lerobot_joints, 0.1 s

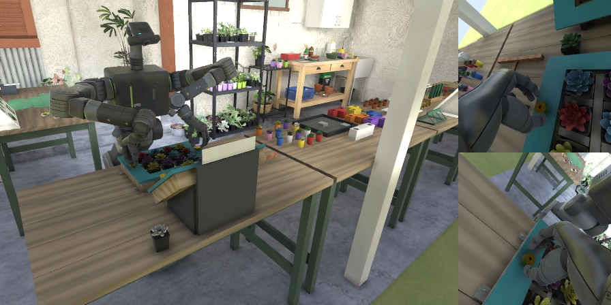R joints 102 35 -104 85 121 -107 -136, 428 -207 85, 0 0 -100, -99 -13 0, 30, tips 15 25 124, 23 70 126, 6 69 125, -10 41 66, -21 39 60. L joints 116 22 -116 121 72 -92 139, 430 106 88, 1 -1 -100, -76 -64 0, 30, tips 15 -24 124, 24 -69 125, 7 -69 125, -10 -40 66, -21 -39 60. Torso joints 230. Base. Camera 1520 -559 627, -72 56 -41, 61 80 3
{"right_j1.pos": 101.9, "right_j2.pos": 34.7, "right_j3.pos": -103.7, "right_j4.pos": 85.4, "right_j5.pos": 120.9, "right_j6.pos": -107.5, "right_j7.pos": -136.1, "right_grip.pos": 31, "right_thumb_x.pos": 14.7, "right_thumb_y.pos": 24.6, "right_thumb_z.pos": 124.5, "right_index_x.pos": 23.4, "right_index_y.pos": 69.8, "right_index_z.pos": 125.8, "right_middle_x.pos": 6.2, "right_middle_y.pos": 68.9, "right_middle_z.pos": 125.3, "right_ring_x.pos": -9.8, "right_ring_y.pos": 40.6, "right_ring_z.pos": 65.8, "right_little_x.pos": -21.1, "right_little_y.pos": 38.7, "right_little_z.pos": 60.0, "left_j1.pos": 116.4, "left_j2.pos": 22.1, "left_j3.pos": -115.7, "left_j4.pos": 121.4, "left_j5.pos": 71.7, "left_j6.pos": -92.1, "left_j7.pos": 139.0, "left_grip.pos": 32, "left_thumb_x.pos": 15.0, "left_thumb_y.pos": -24.1, "left_thumb_z.pos": 124.3, "left_index_x.pos": 23.6, "left_index_y.pos": -69.4, "left_index_z.pos": 125.3, "left_middle_x.pos": 6.6, "left_middle_y.pos": -69.3, "left_middle_z.pos": 125.1, "left_ring_x.pos": -9.9, "left_ring_y.pos": -40.0, "left_ring_z.pos": 65.8, "left_little_x.pos": -21.5, "left_little_y.pos": -38.8, "left_little_z.pos": 59.5, "t1.pos": 229.7, "forward.pos": 0.0, "left.pos": 0.0, "turn_left.pos": 0.0}

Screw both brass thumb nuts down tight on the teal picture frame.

{"right_j1.pos": 105.5, "right_j2.pos": 30.8, "right_j3.pos": -109.6, "right_j4.pos": 88.7, "right_j5.pos": 115.6, "right_j6.pos": -108.7, "right_j7.pos": -152.7, "right_grip.pos": 31, "right_thumb_x.pos": 14.8, "right_thumb_y.pos": 25.3, "right_thumb_z.pos": 124.5, "right_index_x.pos": 23.4, "right_index_y.pos": 69.8, "right_index_z.pos": 125.8, "right_middle_x.pos": 6.1, "right_middle_y.pos": 68.8, "right_middle_z.pos": 125.2, "right_ring_x.pos": -9.8, "right_ring_y.pos": 40.6, "right_ring_z.pos": 65.3, "right_little_x.pos": -20.9, "right_little_y.pos": 39.1, "right_little_z.pos": 59.6, "left_j1.pos": 114.1, "left_j2.pos": 16.5, "left_j3.pos": -114.8, "left_j4.pos": 112.2, "left_j5.pos": 83.2, "left_j6.pos": -99.1, "left_j7.pos": 154.1, "left_grip.pos": 32, "left_thumb_x.pos": 14.7, "left_thumb_y.pos": -23.6, "left_thumb_z.pos": 124.5, "left_index_x.pos": 23.6, "left_index_y.pos": -69.5, "left_index_z.pos": 125.2, "left_middle_x.pos": 6.5, "left_middle_y.pos": -69.7, "left_middle_z.pos": 125.4, "left_ring_x.pos": -9.9, "left_ring_y.pos": -39.9, "left_ring_z.pos": 65.7, "left_little_x.pos": -21.0, "left_little_y.pos": -38.9, "left_little_z.pos": 59.4, "t1.pos": 230.9, "forward.pos": 0.0, "left.pos": 0.0, "turn_left.pos": 0.0}
